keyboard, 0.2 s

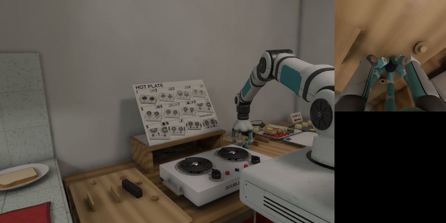R 391 420 1168, 0 100 0, -95 0 -31, 23, tips 0 -18 147, 18 -6 147, 12 16 147, -12 17 147, -18 -6 147. Base. Camera 446, -1 18 98, 100 5 0

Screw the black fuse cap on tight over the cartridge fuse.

> x16 thumb 0 4 -2 index -4 1 -3 middle -3 -3 -3 ring 3 -4 -2 little 4 1 -3
